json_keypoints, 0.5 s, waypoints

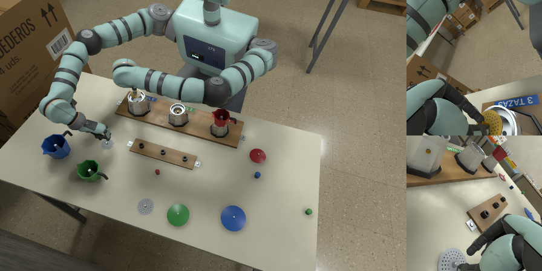R 605 -183 30, 0 0 -100, -38 92 0, 7, tips 13 25 104, 13 53 106, 5 37 63. L 401 -172 111, 0 0 -100, 67 74 0, 0, tips 13 -30 105, 14 -46 105, 5 -37 61. Base. Camera 884 355 821, -50 -22 -83, -46 89 4
{"right": {"points": [605.1, -183.5, 150.4, 610.2, -196.1, 30.4, 599.8, -170.8, 30.4], "thumb": [12.5, 25.0, 104.4], "index": [12.9, 52.8, 105.5], "middle": [5.0, 37.0, 62.8]}, "left": {"points": [400.5, -172.1, 231.3, 407.4, -164.6, 111.3, 394.0, -179.5, 111.2], "thumb": [12.7, -30.1, 104.5], "index": [13.9, -46.3, 105.5], "middle": [5.2, -36.6, 60.7]}, "base": [0.0, 0.0, 0.000]}

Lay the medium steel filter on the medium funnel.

{"right": {"points": [606.7, -180.3, 126.1, 611.8, -192.9, 6.1, 601.4, -167.5, 6.1], "thumb": [12.6, 25.3, 104.4], "index": [12.6, 52.9, 105.6], "middle": [5.0, 36.9, 62.8]}, "left": {"points": [401.2, -172.7, 214.3, 408.1, -165.2, 94.3, 394.7, -180.0, 94.3], "thumb": [13.0, -31.2, 104.6], "index": [13.9, -44.2, 105.0], "middle": [5.2, -36.6, 60.6]}, "base": [-0.1, 0.0, 0.000]}
